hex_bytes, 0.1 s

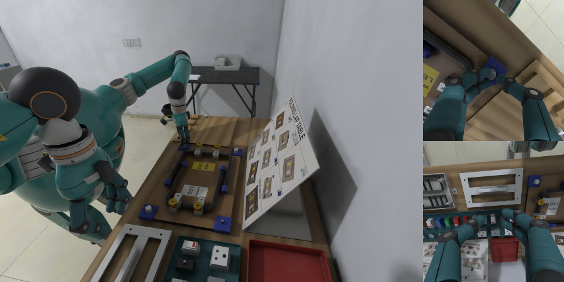R -206 325 248, 1 100 0, 21 0 98, 28, tips 0 -23 146, 12 22 146, -12 22 147. L -146 510 785, 0 100 1, -41 -1 91, 8, tips 0 13 145, 12 -12 146, -12 -12 146. Base. Camera 563, -2 55 83, 100 4 0

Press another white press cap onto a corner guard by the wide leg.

800800800800800800C6F800800800800800800800800800800800800800800800D2F800800800800800800800800800800800800
